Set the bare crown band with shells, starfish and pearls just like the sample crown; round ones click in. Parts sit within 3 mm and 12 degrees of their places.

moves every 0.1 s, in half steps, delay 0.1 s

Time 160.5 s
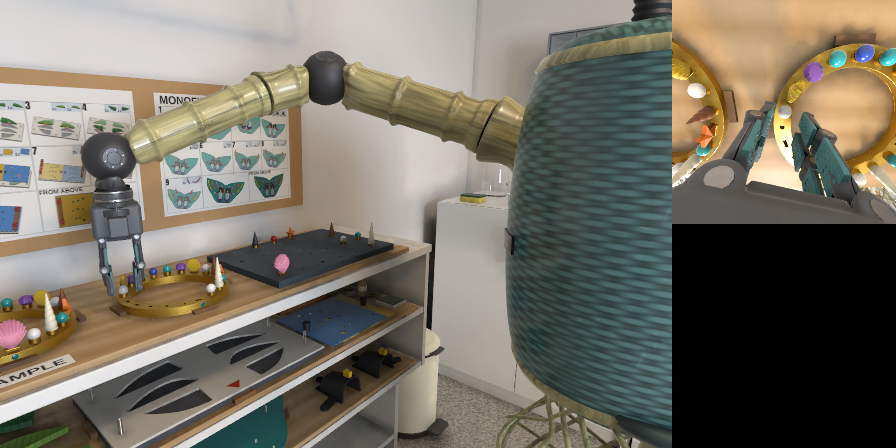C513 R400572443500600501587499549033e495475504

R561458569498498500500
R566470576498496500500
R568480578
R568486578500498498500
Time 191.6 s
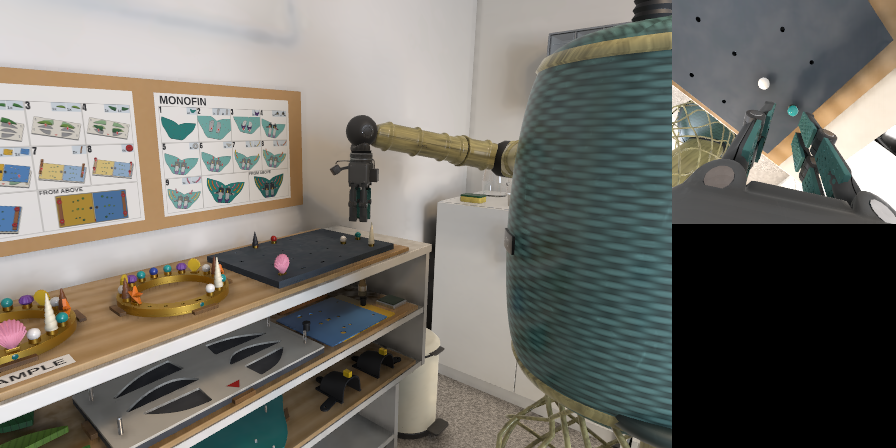C513 R518565553500600499527501596033e635530580

R504524502
R500512498
R500506498500500500500
hold
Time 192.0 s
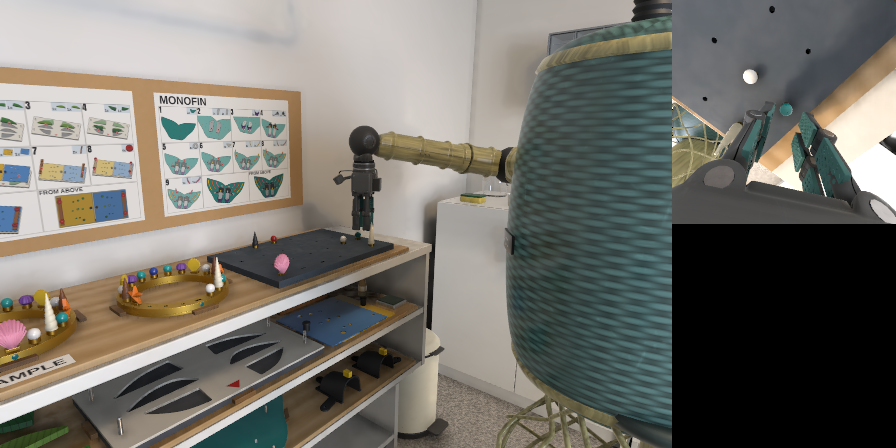C513 R519570554500600500527500596033e636531579

hold
hold
hold
hold
hold
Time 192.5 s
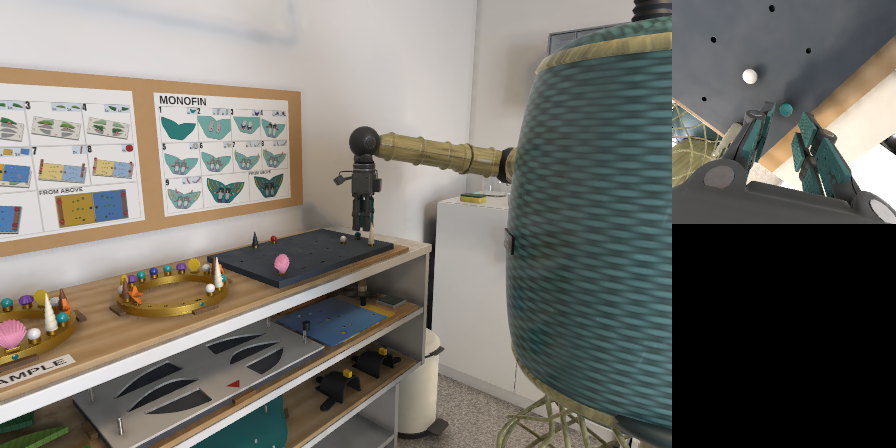C513 R520570554500600500527500596033e636531579

hold
R498498498
hold
R500498498
hold
R500502498
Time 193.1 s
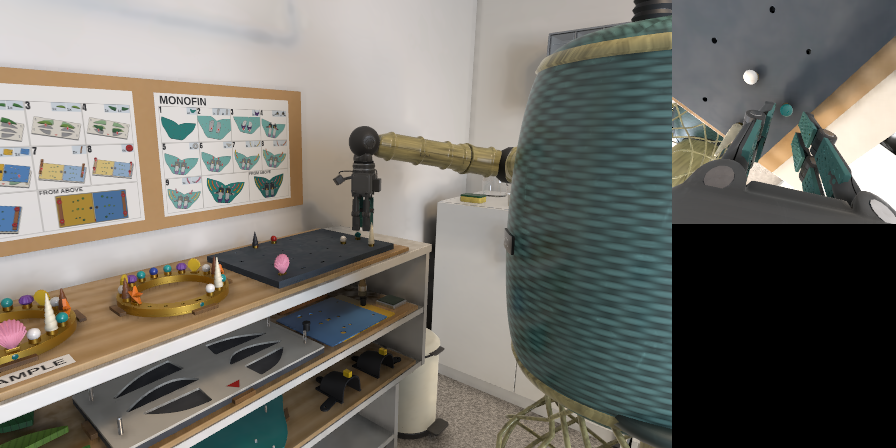C513 R519570554500600500527500596033e636531579

R502512498
R502524496
R502526496
R500522498
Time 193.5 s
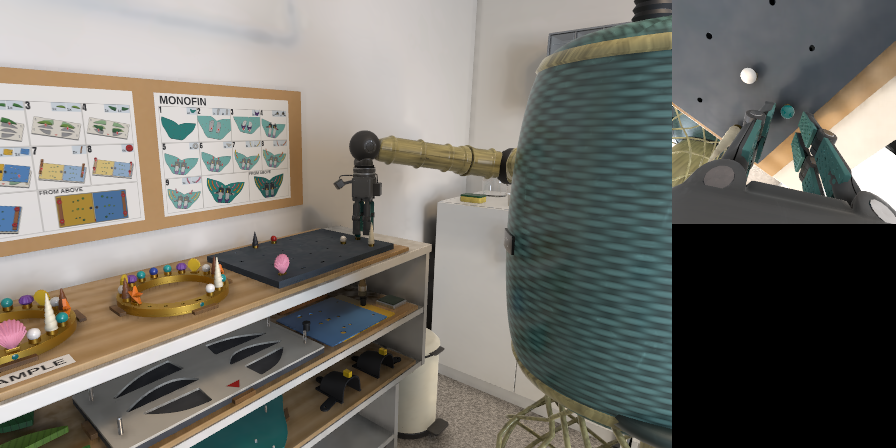C513 R520574554500600500527500596033e636532579

R500514498
R500508498
hold
hold
